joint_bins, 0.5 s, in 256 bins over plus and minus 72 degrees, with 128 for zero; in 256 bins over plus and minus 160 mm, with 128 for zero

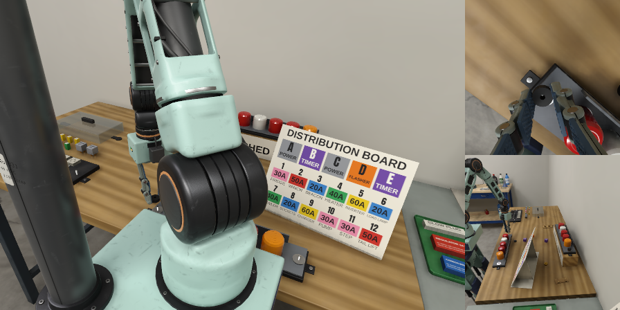R joints -54 29 -7 126 8 26 -15, 284 280 68, -1 -1 -100, 83 -56 0, 24. Torso joints 435. Base. Camera -225 -112 558, 82 28 -49, 36 -93 8

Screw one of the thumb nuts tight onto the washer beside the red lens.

129 127 128 132 128 125 127 35 128 128 128 128
